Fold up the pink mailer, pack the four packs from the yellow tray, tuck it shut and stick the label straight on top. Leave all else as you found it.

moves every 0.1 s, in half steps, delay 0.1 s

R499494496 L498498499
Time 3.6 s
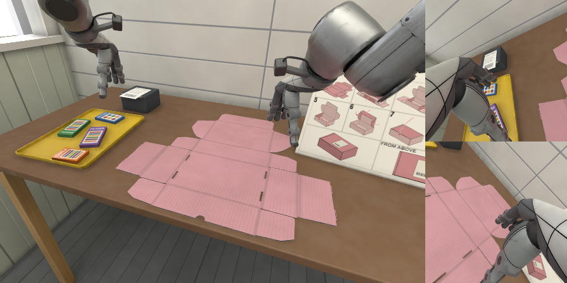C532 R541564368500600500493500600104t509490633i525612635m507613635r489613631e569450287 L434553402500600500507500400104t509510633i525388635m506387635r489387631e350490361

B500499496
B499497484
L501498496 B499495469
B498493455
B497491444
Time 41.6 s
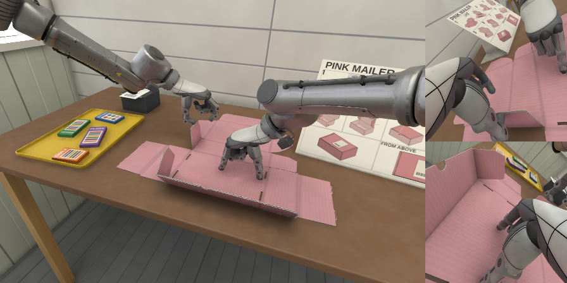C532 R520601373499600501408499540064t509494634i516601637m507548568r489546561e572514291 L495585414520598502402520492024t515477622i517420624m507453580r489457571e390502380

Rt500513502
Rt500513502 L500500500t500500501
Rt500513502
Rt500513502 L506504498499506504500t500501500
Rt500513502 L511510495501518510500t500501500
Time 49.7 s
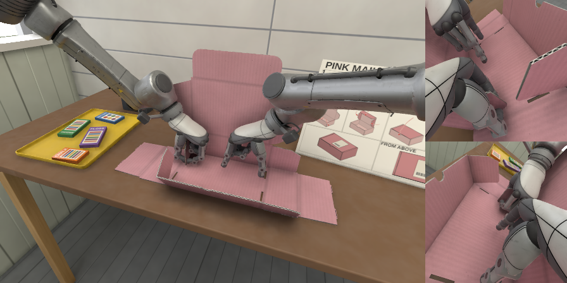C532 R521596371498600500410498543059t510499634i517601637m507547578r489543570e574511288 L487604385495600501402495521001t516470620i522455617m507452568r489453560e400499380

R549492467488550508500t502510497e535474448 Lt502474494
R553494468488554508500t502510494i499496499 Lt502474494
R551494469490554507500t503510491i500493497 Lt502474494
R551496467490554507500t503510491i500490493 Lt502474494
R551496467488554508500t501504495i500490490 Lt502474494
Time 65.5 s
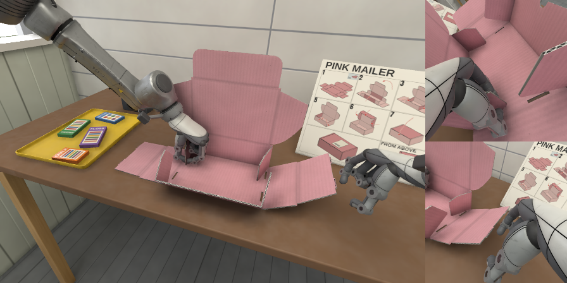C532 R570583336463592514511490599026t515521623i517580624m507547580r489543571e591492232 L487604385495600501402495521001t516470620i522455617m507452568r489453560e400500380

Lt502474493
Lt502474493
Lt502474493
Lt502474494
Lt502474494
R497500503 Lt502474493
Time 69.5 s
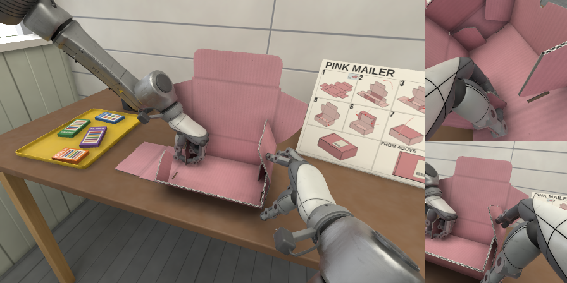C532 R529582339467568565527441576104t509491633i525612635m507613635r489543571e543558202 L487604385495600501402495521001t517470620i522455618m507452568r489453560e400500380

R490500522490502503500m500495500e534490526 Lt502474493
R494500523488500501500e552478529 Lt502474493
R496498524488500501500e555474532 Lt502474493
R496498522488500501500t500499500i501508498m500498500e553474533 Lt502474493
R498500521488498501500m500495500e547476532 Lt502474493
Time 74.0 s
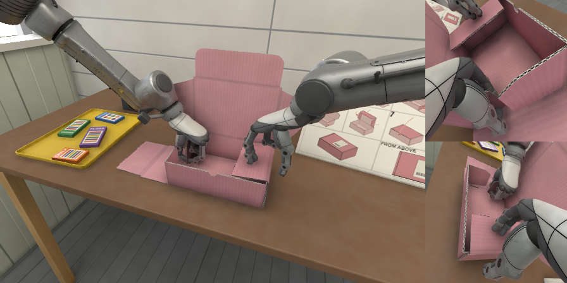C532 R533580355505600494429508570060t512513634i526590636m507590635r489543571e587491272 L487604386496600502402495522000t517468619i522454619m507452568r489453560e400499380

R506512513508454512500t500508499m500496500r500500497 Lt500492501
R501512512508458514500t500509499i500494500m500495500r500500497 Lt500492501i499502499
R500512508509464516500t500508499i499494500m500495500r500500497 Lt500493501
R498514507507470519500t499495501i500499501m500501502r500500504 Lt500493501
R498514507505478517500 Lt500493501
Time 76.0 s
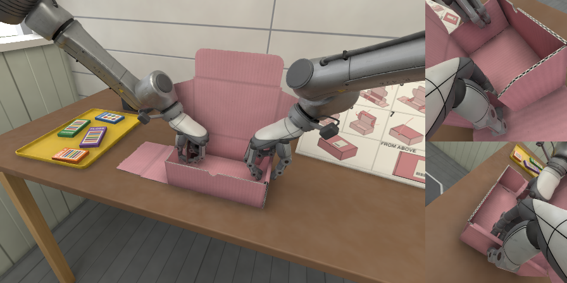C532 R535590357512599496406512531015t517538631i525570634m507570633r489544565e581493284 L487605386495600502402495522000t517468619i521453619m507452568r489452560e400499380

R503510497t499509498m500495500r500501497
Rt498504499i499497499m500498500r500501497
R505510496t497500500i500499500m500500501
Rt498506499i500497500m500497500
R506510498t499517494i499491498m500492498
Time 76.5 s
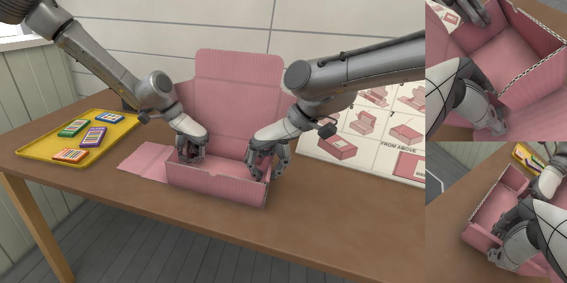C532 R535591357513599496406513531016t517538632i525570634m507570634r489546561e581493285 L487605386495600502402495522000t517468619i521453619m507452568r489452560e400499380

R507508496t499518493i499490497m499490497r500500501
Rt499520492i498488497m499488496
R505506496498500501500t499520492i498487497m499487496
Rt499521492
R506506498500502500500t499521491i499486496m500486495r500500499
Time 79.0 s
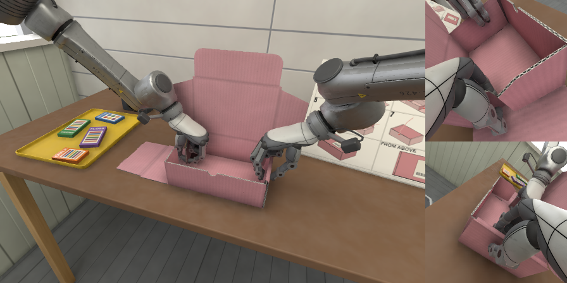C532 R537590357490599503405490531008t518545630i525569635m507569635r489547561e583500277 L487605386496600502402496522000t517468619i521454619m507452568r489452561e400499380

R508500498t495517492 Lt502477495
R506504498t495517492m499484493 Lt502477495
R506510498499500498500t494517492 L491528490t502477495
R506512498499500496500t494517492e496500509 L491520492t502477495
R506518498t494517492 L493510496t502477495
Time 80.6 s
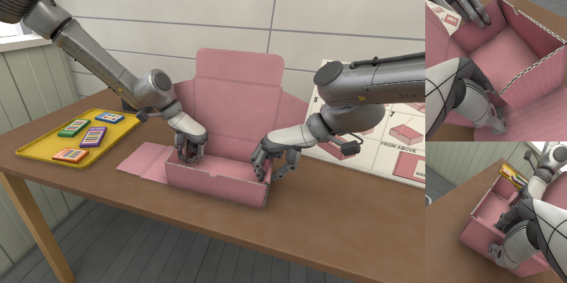C532 R537591357491600503405490531007t518545630i526568635m507568634r489547561e583501277 L487604386496600501403496522000t517467621i521453620m507452568r489452562e399499381

R500500500496502487500t500500499i500501500m500500499 Lt502477492
R500502500496500485500t500499500m500500499 Lt502477492
R499504498495500483500m500500499 Lt502477492
R499502496495500483500i500499500e493480525 Lt502477492
R499502496496500485500m500499500 Lt502477491
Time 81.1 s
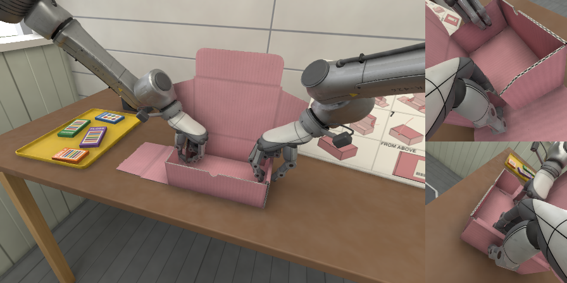C532 R537591357503600499405503531012t518543630i526571635m507571634r489547561e583496280 L487604386496600500403496522000t517467621i521453620m507452568r489452562e399498381

R499502498496500485500m500498500 Lt502477491
R501502498496500485500i500498499 Lt502477492
Ri500497499m500497500 Lt502477492
Lt502477492
R501504496i499496499 Lt502477492
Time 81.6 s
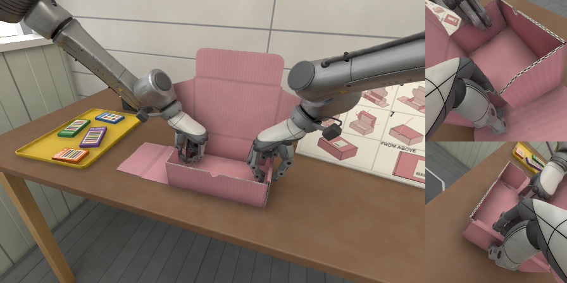C532 R537591357513599496406514531013t518543630i526572635m507572634r489547561e582492284 L487604386496600501403496522000t517467621i521453620m507452568r489452562e399498381

Rm500496500 Lt502477492
Ri499496499 Lt502477492
R503502495 Lt502477492
Rt498496502i499497500r500497510 Lt502477492i504516487
Rt500509498i499491498m499491497r500497508 Lt502477492
R503504495t502522491i498485495m499486494r500499503 Lt502477492
Rt502524489i498485495m499485494r500500497 Lt502477492
Rt502523489i498484495m500484494 Lt502477492
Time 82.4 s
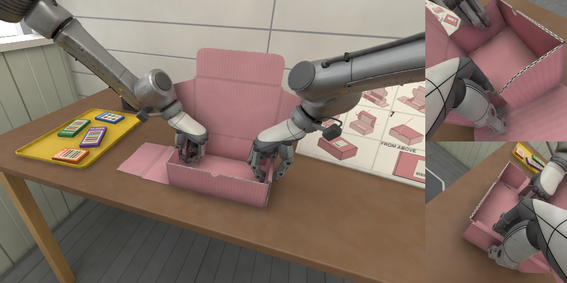C532 R537591357513599496406514531010t518544631i525570635m506570634r489544568e582492284 L487603386496600501403496522000t517467621i521453620m507452568r489452562e399498381

Rt501520490r500501497 Lt502477492
Rt501520490i498485495r500501497 Lt502477492
Rt501520490r500501497 Lt502477492
Rt501521490r500501497 Lt502477492
Rt501521490 Lt502477491
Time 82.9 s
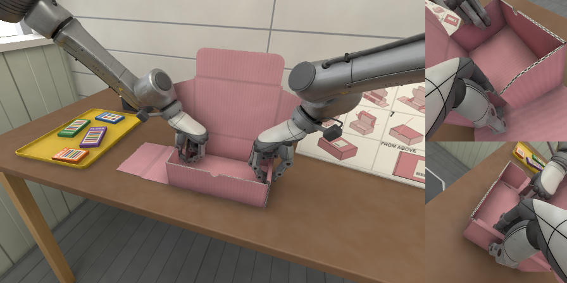C532 R538591357513599496406514531004t518547630i525567634m507567633r489545562e582492284 L487603386496600501403496522000t517467621i521453620m507452568r489452562e399498381

Rt501521490r500501499 Lt502477491
Rt501521489m499486494 Lt502477491
Rt501520489 Lt502477491
R501500496t501520490 Lt502477491
R501500496502502506500t500520490 Lt502477491
R503498495503502512500t500520490 Lt502477491
R503496495504500513500t500520490 Lt502477491
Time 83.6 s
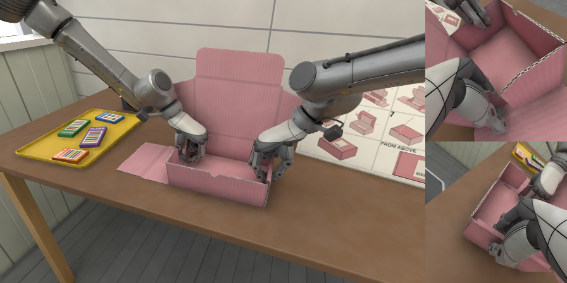C532 R537591357511599496406512531004t518547630i525567634m507567633r489546561e582493283 L487603386496600501403496522000t517467621i521453620m507452568r489452562e399498381

R503496497504500513500t500520490 Lt502477491
R503496497504500513500t500520490 Lt502477491
R501494498504500513500t500520490 Lt502477491
R501494498505502511500t500519491 Lt502477492
R501496498505502511500t500521490i498484494m499484493e500516494 Lt502477492
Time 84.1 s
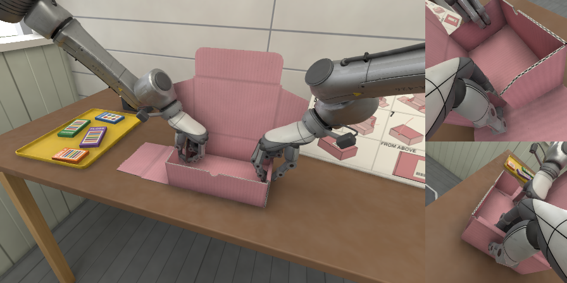C532 R538591357498600500405498531004t518547630i525567634m507567634r489546561e583497279 L487603386496600501403496522000t517467621i521453620m507452568r489452562e399498381

R501494498504500513500t500521490m499483493 Lt502477491
R501494498503500512500t500521490 Lt502477491i504515487
Rt500521490r500500499 Lt502477491
R499500498t500521490 Lt502477491
R499506498t500521490 L496498501t502477492
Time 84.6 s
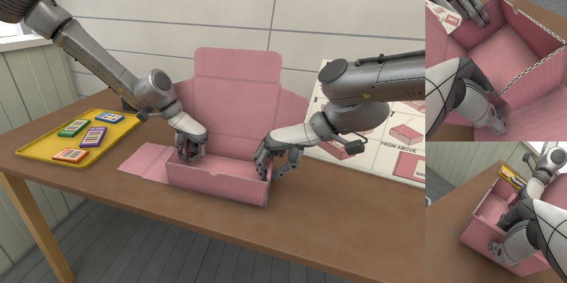C532 R538590357490599504405489530003t518548630i525567634m508567635r489546561e584499276 L487603386496600500403496522000t517467621i521453620m507452568r489452562e398499381

R499510498t500521490i498484495 Lt502477492i504515488
R499512498498502499500t500521490 Lt502477492
R499514496t500521490 Lt502477492
R499518496499500496500t500521490 Lt502477492
R499522496t499521490m498483492 Lt502477491
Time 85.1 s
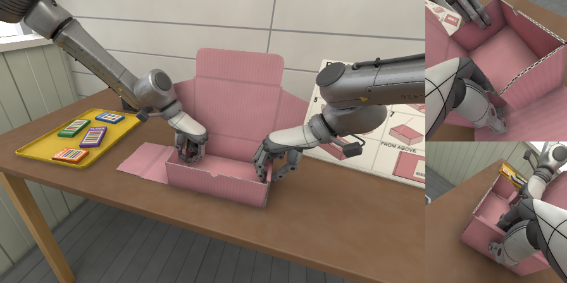C532 R538592357490599503405490531003t518547630i525567635m508567635r489547560e583501277 L487603386496600500403496522000t517467621i521453620m507452568r489452562e399499381

R499522496t502522489m498484493 Lt502477491
Rt502522489 Lt502477491
Rt502522489 Lt502477491
Rt502522489 Lt502477491
Rt501519491i498486495m499486494 Lt502477491
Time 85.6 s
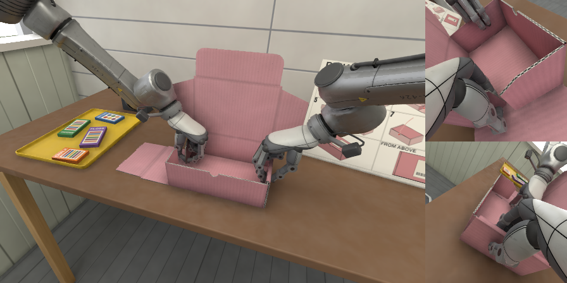C532 R538592357491600504405491530003t518548630i525567635m507567635r489547560e583501277 L487603386496600500403496522000t517467621i521453620m507452568r489452562e399499381

R499522496t501515494i498488496m499488495 Lt502477491
Rt500513495i499490496m499489495 Lt502477491
Rt500511496i499491497m500490496 Lt502477491
R497524497t500510496m500491496 Lt502477491
Rt500509497i499492498 Lt502477491
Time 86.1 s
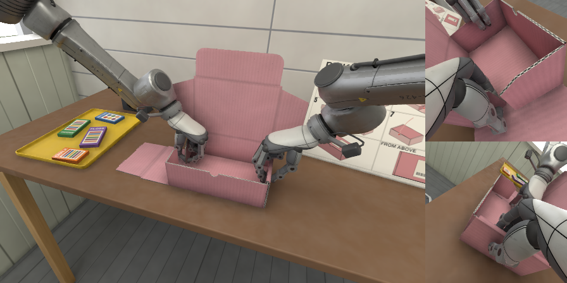C532 R537592357491600504405491530004t518547630i526567635m506567635r489547560e583501277 L487604386496600500403496522000t517467621i521453620m507452568r489452562e399499381

Rt500509497m499492497 Lt502477491
R499524496t500509497i499493498 Lt502477491
R499524496t500509497 Lt502477491
Rt500509497 Lt502477491
Rt500509497 Lt502477491
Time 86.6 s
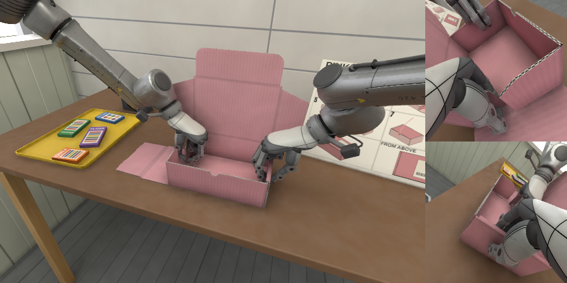C532 R537592357492600504405491530004t518545631i526566635m507566634r489547559e583501277 L487604386496600500403496522000t517467621i521453620m507452568r489452562e399499381

Rt500509497m500494498 Lt502477491
Rt500509497 Lt502477491
Rt500509497 Lt502477491
Rt500509497i499494498 Lt502477491
Rt500508497i499495498 Lt502477491
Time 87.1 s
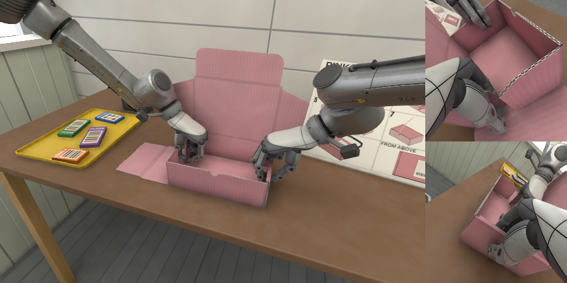C532 R537592357492600504405491530005t518545631i526566635m507566634r489547559e583501277 L487604386496600500403496522000t517467621i521453620m507452568r489452562e399499381

R499518496t500504499i499498499m500497499 Lt502477491
R499510496t500499500i500500501m500501500 Lt502477491
R499504496i500501500 Lt502477491
R499498498t500499500m500501500e498494507 Lt502477491
R499490498i500501500m500501500 Lt502477491
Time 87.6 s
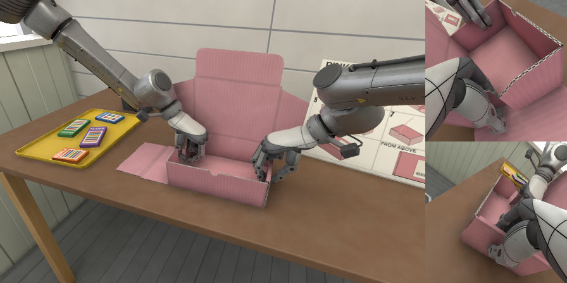C532 R537592357492600503405491531008t518543632i526567635m507568635r489547560e583501277 L487604386496600500403496522000t517467621i521453620m507452568r489452562e399499381

R500484500r500500499 Lt502477491
R498468499t499497500i500503500m500503500r500500499 L498500499t502477491
R498450499t498488502i500508500m500507500r500499502 L498508499t502477491
R498428499500506500500t497483502i500512500m500512500r500498505 L498512499t502477491
R498410501503514503500t497481502i500512500m500512500r500499506e515444481 L498516499t502477492
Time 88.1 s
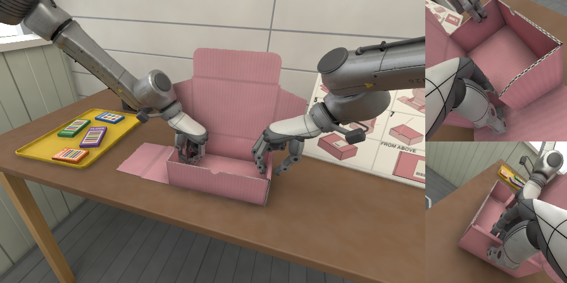C532 R537584357492600503406491532021t516537633i526574635m507574635r489546561e584496277 L487604386497600501402497521000t517467620i521453620m507452568r489453561e398499381

R495402505506528507500t497483501i500511500m500511500r500499506 L498520499t502477492i504514489
R495404510507542510500t498485500i500510500m500510500r500499506 L496524499t502477494i504516487
R495404512510552514500t498487500i500511500m500510500r500499505 L496524499t502477494
R497406511512554513500t499491500r500499504e510416454 Lt502477494
R496418509512546511500i500504500e503420466 Lt502477494
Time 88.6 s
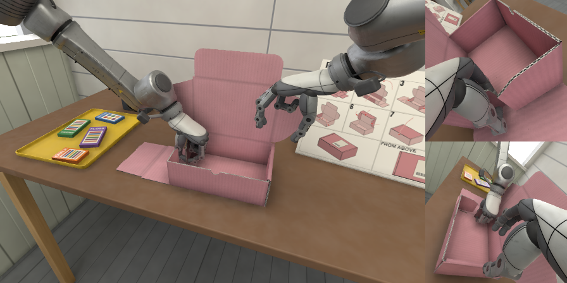C532 R537557359487598514424481562064t512512634i526592635m507591635r489544570e589478266 L487604386496600501402496522000t517467619i521454619m507452568r489452561e399500380

R492436509509534510500e503464468 Lt502477494
R490448507507528510500t500499500e508518462 Lt502477494
R491452507507528509500 Lt502477494
R489440513509534508500 Lt502477494
R482424526509544508500 Lt502477494
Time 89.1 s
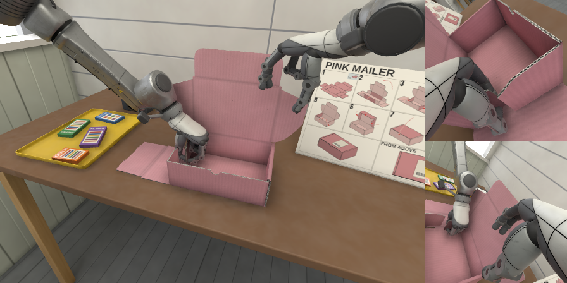C532 R535540361486596525449471581069t512508634i526594635m507593635r489543572e591472255 L487604386496600501402496521000t517467619i521454619m507452568r489452561e399500380

R475422545507544504500 Lt502477494
R472432562504540501500 Lt502477494
R484456582502526501500 Lt502477494
R500484594502512499500 Lt502477494
R510510587 Lt502477494
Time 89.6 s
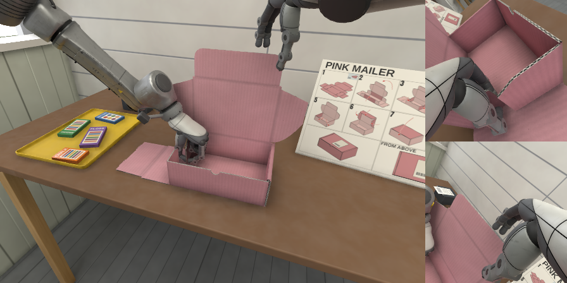C532 R530523377491594532478466592069t512508634i526594635m507593635r489543572e590484262 L487604386496600501402496521000t517467619i521454619m507452568r489452561e399500380

R512530569e483524551 Lt502477494
R508548541502502499500e487532533 Lt502477494
R502560514e491548511 Lt502477494
R495546483 Lt502477494
R488518460 Lt502477494
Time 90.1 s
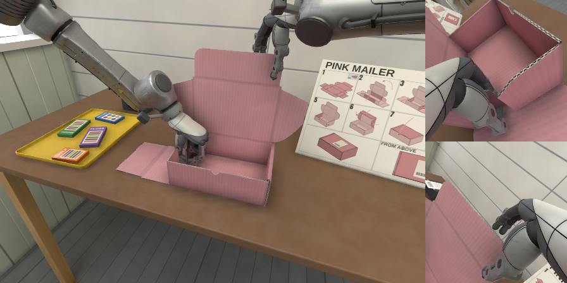C532 R532534389492594533479466592069t512508634i526594635m507593635r489543572e586492273 L487604386496600501402496522000t517467619i521454619m507452568r489452561e399500380

R482496445 Lt502477494
R480488439 Lt502477494
R479498442500502500500 Lt502477494
R478514444500504500500 Lt502477494
R479532448504506501500i500499500 Lt502477494
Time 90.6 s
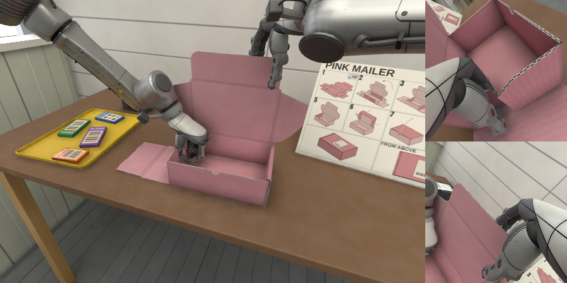C532 R527533375493594534480465592070t512508634i526595635m507593635r489543572e589495263 L487604386496600501402496521000t517467619i521454619m507452568r489452561e399500380

R481546456507506502500 Lt502477494
R485560471511508503500i500496500e487580462 Lt502477494
R489568484518510503500i500493501e474602462 Lt502477494
R492584502524510504500e455630459 Lt502477494
R498592523529510506500i500490501 Lt502477494
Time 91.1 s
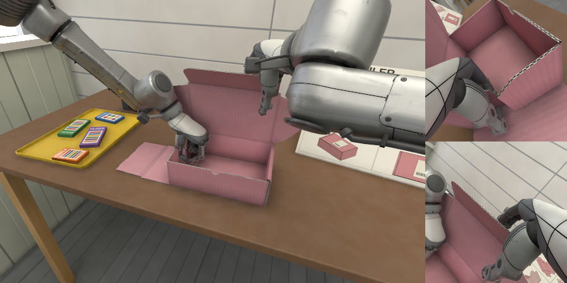C532 R523544364495587548489451587072t512508634i525599635m507595635r489543570e586513252 L487604386496600501402496521000t517467619i521454619m507452568r489452561e399501380

R504582536533510505500 Lt502477494
R504578536532510503500i500492500m500495501 Lt502477494
R498560499520506503500i500493500m499489502 Lt502477494
R488526451t499497500i500502500m499490502 Lt502477494
R482508438489496497500t499493500i500511500m499499501e530466460 L495524497t502477494
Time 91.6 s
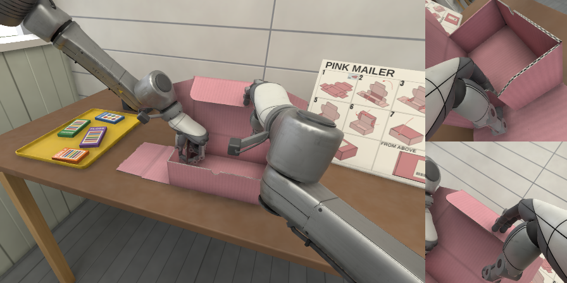C532 R523558369496571571496429570069t512508634i526589635m507598635r489543572e563551238 L487604386496600501402496521000t517467619i521454619m507452568r489452561e399500380

R484514452476488495500t498491500i500514500m500506501 Lt502477494
R489530484463480494500t498489500i500513500m500511500 Lt502477494
R495544510454476490500t499492500i500510500m500512500 Lt502477494
R498546521449474488500m500508499 Lt502477494
R498546523449474488500m500503499 Lt502477494
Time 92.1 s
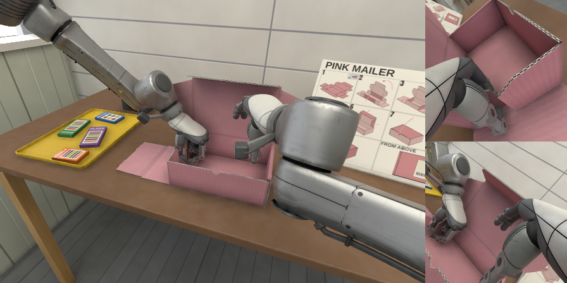C532 R520566360493588548480452585097t509494634i526608636m506608636r489543572e578532241 L487604386496600501402496521000t517467619i521454619m507452568r489452561e399500380

R498542523451476489500 Lt502477494
R498538521455478490500 Lt502477494
R500522515471486494500 Lt502477494
R502506506487494498500 Lt502477494
Lt502477494
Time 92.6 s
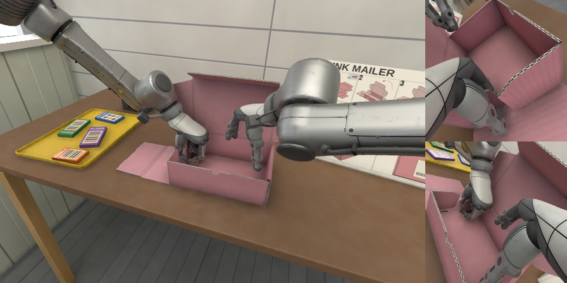C532 R519576363495599513462486591099t509494634i526609636m506609635r489543572e585506267 L487604386496600501402496521000t517467619i521454619m507452568r489452561e399500380

Lt502477494
Lt502477494
Lt502477494
R496500501 Lt502477494
Lt502477494
Lt502477494
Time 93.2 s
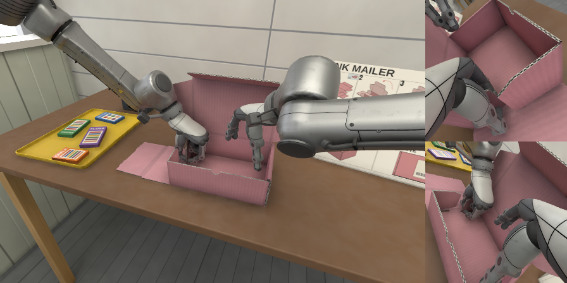C532 R519576363495599512461487591099t509494634i526609636m506609635r489543572e585504269 L487604386496600501402496521000t517467619i521454619m507452568r489452561e399500380

R499500502 Lt502477494
Lt502477494
Lt502477494
R499508502 L496522499t501486497i502510493
R500528508495500497500 L496516499t500498500i500502499r500500501
R502546514493498496500 L496510499t500501500i500499500
R501556518491498496500 L496502501
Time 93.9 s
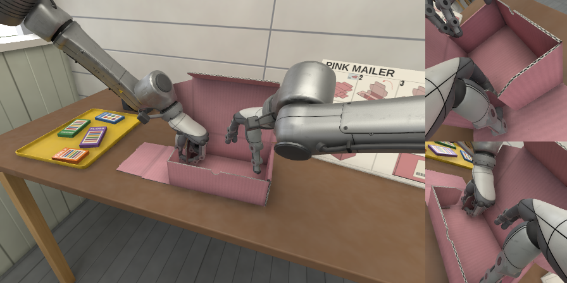C532 R520581364496599510461489591099t509494634i526609636m506609635r489543572e585505270 L487604386496600501402496521000t517468619i521454619m507452568r489452561e399500380

R501556518490500495500 L496494501t500501501i500499501
R502556516490500495500 L498488501t500501500i500499501r500500499
R501550512493498496500 L499478498499500496500t499504500i499496501
R500540506495498497500e483512528 L498466499500500492500t498509501i498488502m500500502r500501502
R499532502497500497500e487512518 L496458499498500486500t497515505i497480503m500501508r501505505
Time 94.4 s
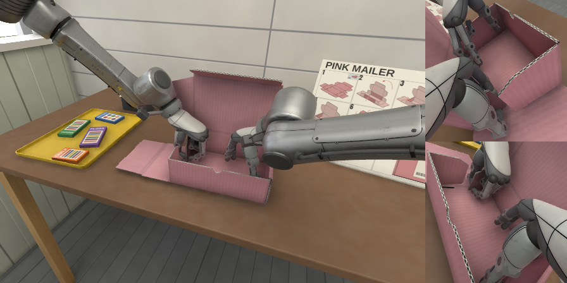C532 R521596369499600501459499591099t509494634i526609636m506609635r489543572e580510279 L487601387498600500402498521005t516473620i521450620m507452568r489452561e398498381

R498528499e489516512 L495452497498500480500t496522509i497478502m500501506r500503506
R499526498 L497456497502502472500t496517508i497480501m500503506r500503509
R498526499 L501468496507506460500t499505505m500500506r500501506
R499530496 L512480497514506454500t500497502r500500503
R501530496 L527490501516498462500t501495501i500498500
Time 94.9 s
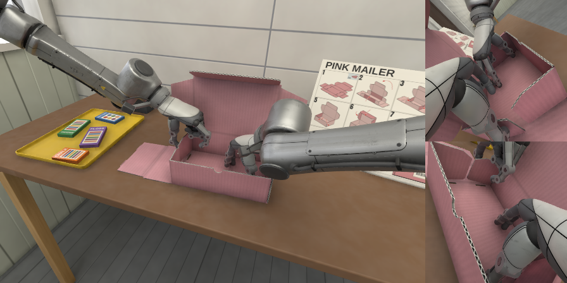C532 R521601369500600502459498591099t509493634i526609636m506607634r489543572e578514280 L489590386524597504406523525040t512494630i517421623m507454578r489457571e381505380

Rt500501500m501502502 L545498506517492472500
Ri500500499m501503502 L558502513517488480500t500498499
Rm501504502 L560504522517486487500t500501499
Rt500503500m501505502 L554504536518488491500t500504499
Rt501504501m501506503 L532492532515492494500t500505499
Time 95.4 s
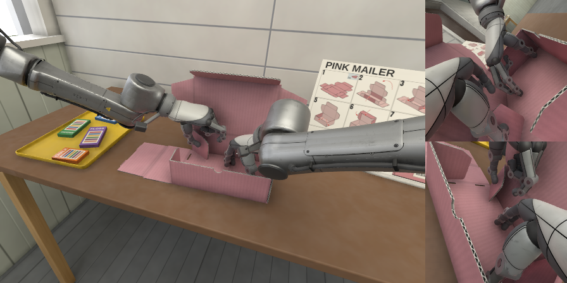C532 R521601370500600502460498592100t509491633i526608635m507606634r489543572e577514281 L502589390542588521410538522039t512492629i517420623m507453580r489456571e378525372

L491466507507496496500t499505499
Rt501505501m501507503 L460444482
R500530492 L444438470t499505500
Rt501506501m501508502 L435450469
Rm500508502 L426470467t501494501
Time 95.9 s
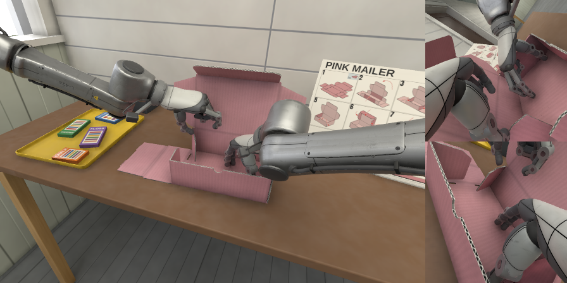C532 R521601369500600503460497592099t509492633i526609635m507606635r489543572e577515280 L496577389544585528410539522046t511499629i517420623m507453580r489456571e372518374

Rm500509502 L417488465t502489500
Rt501506502 L413498465498500501500t502489499
Rm500510502 L416504474497494503500t502493498
Rt501507502m501510501 L419516494491482507500t501496498
L427526515484470509500t501497498
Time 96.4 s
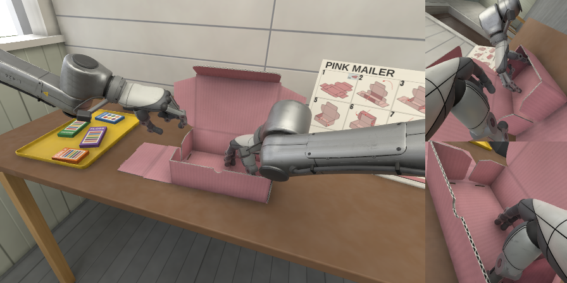C532 R521600369500600504460497591099t509493633i526609635m507607636r489543572e578515280 L473575381542586529409538517035t513487628i517420623m507453580r489456571e351512370

Rm501511500 L440532532482462509500t501497497e480466502
L451534539481458512500t501497497e497462511
Rm500511500 L454534544481456514500t501497497
Rm500512500 L456532542483458513500t501497498
L460528536484464511500
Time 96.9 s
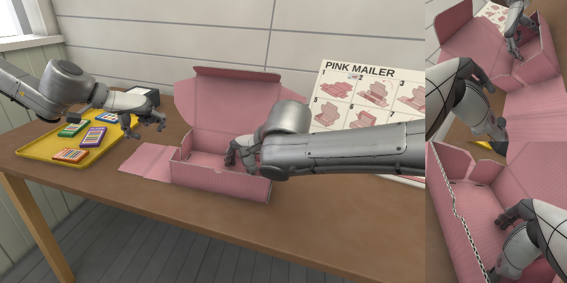C532 R521600369500600503460497592099t509493634i526609635m507607636r489543572e578515280 L457584390522594525407528476030t514483623i517420623m507453580r489456571e345505370

Rm500513500 L470520525490474509500t501497499
Rt501507501 L487510512495486505500
Rm500513499
Rm500514499 Lt500499500
L501500502
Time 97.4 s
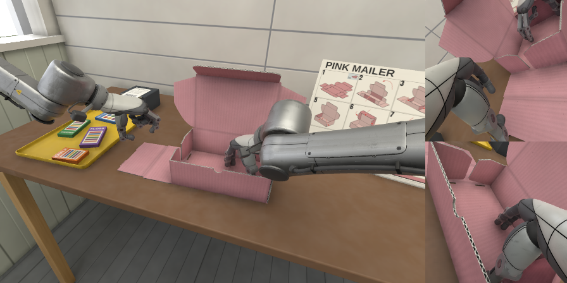C532 R521600369500600503460497592099t509493633i526609635m507608635r489543572e578514280 L451587395514597521411522460027t515479622i517420623m507453580r489456571e345502371

Rt501507502
hold
Rm500514500 L501502504
hold
hold
Rm500515499 L493514504500496500500
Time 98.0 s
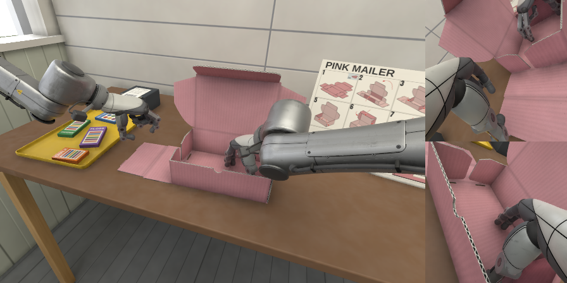C532 R521600369500600503460498591098t509494634i526609635m507608635r489543572e578514280 L451587395514597522411522460026t515479622i517420623m507453580r489456571e346502371

Rt501507501 L485530506500494500500
L477542507
Rm500511500 L471548508500498500500
Rm500508501 L475544507
Rt501508502m500507501 L485536504e494526487
